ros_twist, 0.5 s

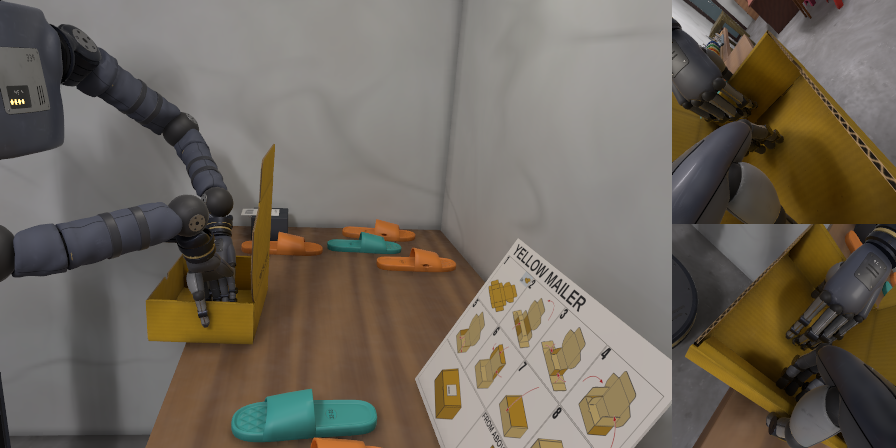R 470 -21 47, 21 -25 -95, -11 95 -28, 28, tips 16 26 124, 21 70 125, 4 69 125, -12 65 122, -28 67 109. L 432 137 15, 16 1 -99, -17 99 -2, 96, tips 15 12 122, 21 -105 124, 4 -107 125, -12 -107 122, -28 -105 102. Base. Camera 838 -965 529, -13 95 -28, 99 15 4

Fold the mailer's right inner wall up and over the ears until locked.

right_twist: {linear: {x: 0.000, y: 0.001, z: 0.000}, angular: {x: 0.00, y: 0.00, z: 0.00}}
right_gripper: {position: 0.010}
right_thumb: {thumb_x: 0.000, thumb_y: 0.011, thumb_z: -0.002}
right_index: {index_x: 0.000, index_y: -0.005, index_z: -0.001}
right_middle: {middle_x: 0.000, middle_y: -0.003, middle_z: 0.000}
right_ring: {ring_x: 0.000, ring_y: -0.003, ring_z: -0.002}
right_little: {little_x: 0.000, little_y: -0.004, little_z: 0.000}
left_twist: {linear: {x: 0.004, y: 0.001, z: 0.009}, angular: {x: 0.02, y: -0.01, z: 0.00}}
left_gripper: {position: 0.096}
left_thumb: {thumb_x: 0.000, thumb_y: 0.000, thumb_z: 0.000}
left_index: {index_x: 0.000, index_y: -0.002, index_z: 0.000}
left_middle: {middle_x: 0.000, middle_y: 0.002, middle_z: 0.002}
left_ring: {ring_x: 0.000, ring_y: 0.000, ring_z: 0.000}
left_little: {little_x: 0.000, little_y: 0.000, little_z: 0.000}
cmd_vel: {linear: {x: 0.000, y: 0.000}, angular: {z: 0.000}}
